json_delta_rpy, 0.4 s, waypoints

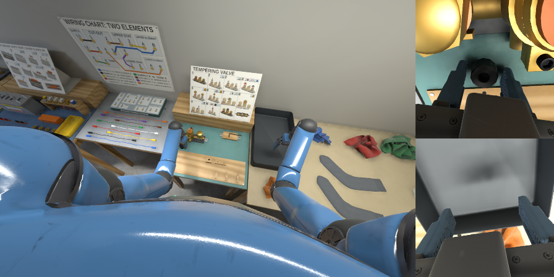R 530 -360 142, 0 0 -100, 0 -100 0, 94. L 495 273 16, 0 0 -100, -25 -97 0, 50. Base. Head 11 60. Camera 96 12 882, 49 9 -87, 19 -98 0

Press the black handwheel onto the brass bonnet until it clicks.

{"right": {"rotation": {"roll": 0.0, "pitch": 0.0, "yaw": 0.1}}, "left": {"position": {"x": -0.4, "y": -0.1, "z": -0.2}, "grip": 0.28}, "base": {"forward": -0.1, "left": -0.1, "turn_left": 0.0}, "head": {"pan": -0.1, "tilt": 0.0}}
